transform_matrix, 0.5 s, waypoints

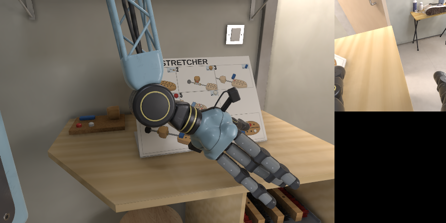R 518 -413 75, 17 -87 -46, -97 -6 -24, 152, tips 0 -93 176, 30 123 158, 0 90 178, -30 123 158. Base. Camera 68 -206 318, 95 1 -31, 0 -100 -1
matrix: -0.184 -0.968 0.171 0.518 -0.482 -0.063 -0.874 -0.413 0.857 -0.243 -0.455 0.075; gripper: 0.152; thumb: 0.000 -0.093 0.176; index: 0.030 0.123 0.158; middle: 0.000 0.090 0.178; ring: -0.030 0.123 0.158
base: 0.000 0.000 0.000

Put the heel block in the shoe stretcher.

matrix: -0.183 -0.968 0.171 0.518 -0.483 -0.063 -0.873 -0.413 0.856 -0.243 -0.456 0.052; thumb: 0.000 -0.092 0.176; index: 0.030 0.125 0.157; ring: -0.030 0.125 0.157
